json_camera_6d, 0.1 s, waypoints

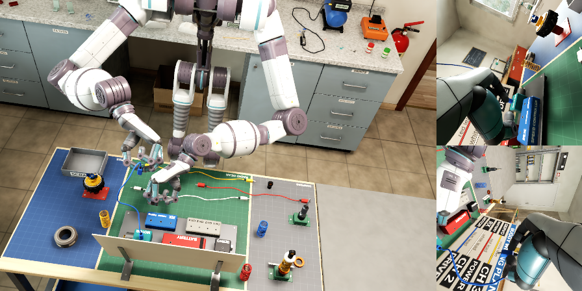R -230 77 1157, -14 98 -12, 99 14 1, 1, tips 23 41 133, 27 71 136, 9 55 81. L -199 214 1389, -8 99 12, 81 -1 59, 12, tips 24 -35 133, 26 -81 135, 9 -54 93. Base. Camera 1293, 10 -66 -74
{"right": {"position": [-0.230, 0.077, 1.157], "rotation": [-0.023, 0.121, 0.992, 0.990, 0.143, 0.006], "gripper": 0.001, "thumb": [0.023, 0.041, 0.133], "index": [0.027, 0.071, 0.136], "middle": [0.009, 0.055, 0.081]}, "left": {"position": [-0.199, 0.214, 1.389], "rotation": [-0.586, -0.143, 0.797, 0.806, -0.006, 0.592], "gripper": 0.012, "thumb": [0.024, -0.035, 0.133], "index": [0.026, -0.081, 0.135], "middle": [0.009, -0.054, 0.093]}, "base": [0.000, 0.000, 0.000]}

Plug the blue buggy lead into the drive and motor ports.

{"right": {"position": [-0.234, 0.104, 1.187], "rotation": [-0.023, 0.120, 0.992, 0.989, 0.144, 0.006], "gripper": 0.000, "thumb": [0.023, 0.044, 0.131], "index": [0.028, 0.067, 0.134], "middle": [0.009, 0.055, 0.081]}, "left": {"position": [-0.171, 0.208, 1.417], "rotation": [-0.693, -0.298, 0.656, 0.705, -0.088, 0.704], "gripper": 0.012, "thumb": [0.024, -0.035, 0.133], "index": [0.026, -0.081, 0.135], "middle": [0.009, -0.054, 0.092]}, "base": [0.000, 0.000, 0.000]}
